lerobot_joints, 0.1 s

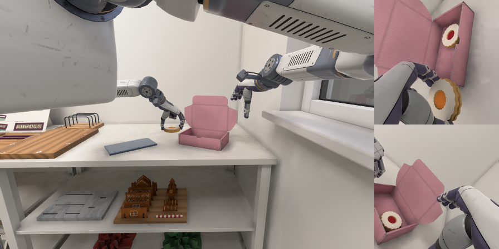R joints 61 55 -71 98 94 -24 -23, 617 -147 207, 30 36 -89, 57 68 47, 96, tips 15 -12 123, 21 106 124, 4 106 125, -13 107 122, -28 104 102. L joints 47 44 -65 108 30 -64 22, 564 163 88, 17 24 -95, -82 58 0, 73, tips 15 -3 125, 24 -91 125, 6 -90 125, -10 -42 57, -22 -41 52. Torso joints 797. Base. Camera -64 -407 305, 77 59 -24, 60 -80 -1
{"right_j1.pos": 61.1, "right_j2.pos": 54.9, "right_j3.pos": -70.9, "right_j4.pos": 98.3, "right_j5.pos": 94.3, "right_j6.pos": -24.3, "right_j7.pos": -23.3, "right_grip.pos": 100, "right_thumb_x.pos": 15.0, "right_thumb_y.pos": -12.1, "right_thumb_z.pos": 123.1, "right_index_x.pos": 21.1, "right_index_y.pos": 105.7, "right_index_z.pos": 124.2, "right_middle_x.pos": 4.0, "right_middle_y.pos": 106.4, "right_middle_z.pos": 125.3, "right_ring_x.pos": -12.5, "right_ring_y.pos": 106.7, "right_ring_z.pos": 121.6, "right_little_x.pos": -28.1, "right_little_y.pos": 104.4, "right_little_z.pos": 102.2, "left_j1.pos": 46.6, "left_j2.pos": 43.6, "left_j3.pos": -64.7, "left_j4.pos": 108.1, "left_j5.pos": 29.8, "left_j6.pos": -64.1, "left_j7.pos": 22.2, "left_grip.pos": 76, "left_thumb_x.pos": 15.5, "left_thumb_y.pos": -3.0, "left_thumb_z.pos": 124.7, "left_index_x.pos": 23.5, "left_index_y.pos": -90.7, "left_index_z.pos": 125.5, "left_middle_x.pos": 6.4, "left_middle_y.pos": -90.4, "left_middle_z.pos": 125.3, "left_ring_x.pos": -9.8, "left_ring_y.pos": -42.0, "left_ring_z.pos": 57.4, "left_little_x.pos": -21.6, "left_little_y.pos": -41.1, "left_little_z.pos": 51.9, "t1.pos": 797.1, "forward.pos": 0.0, "left.pos": 0.0, "turn_left.pos": 0.0}

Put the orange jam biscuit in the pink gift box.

{"right_j1.pos": 61.1, "right_j2.pos": 55.0, "right_j3.pos": -70.9, "right_j4.pos": 98.3, "right_j5.pos": 94.4, "right_j6.pos": -24.3, "right_j7.pos": -23.4, "right_grip.pos": 100, "right_thumb_x.pos": 14.9, "right_thumb_y.pos": -12.0, "right_thumb_z.pos": 123.1, "right_index_x.pos": 21.1, "right_index_y.pos": 105.6, "right_index_z.pos": 124.3, "right_middle_x.pos": 3.9, "right_middle_y.pos": 106.3, "right_middle_z.pos": 125.3, "right_ring_x.pos": -12.6, "right_ring_y.pos": 106.7, "right_ring_z.pos": 121.6, "right_little_x.pos": -28.1, "right_little_y.pos": 104.3, "right_little_z.pos": 102.2, "left_j1.pos": 51.1, "left_j2.pos": 34.4, "left_j3.pos": -66.2, "left_j4.pos": 97.3, "left_j5.pos": 29.8, "left_j6.pos": -64.1, "left_j7.pos": 20.5, "left_grip.pos": 60, "left_thumb_x.pos": 15.2, "left_thumb_y.pos": -11.0, "left_thumb_z.pos": 124.4, "left_index_x.pos": 23.3, "left_index_y.pos": -85.1, "left_index_z.pos": 125.4, "left_middle_x.pos": 6.4, "left_middle_y.pos": -87.0, "left_middle_z.pos": 125.2, "left_ring_x.pos": -9.9, "left_ring_y.pos": -41.8, "left_ring_z.pos": 57.5, "left_little_x.pos": -21.1, "left_little_y.pos": -40.5, "left_little_z.pos": 52.5, "t1.pos": 797.0, "forward.pos": -0.1, "left.pos": 0.1, "turn_left.pos": 0.0}
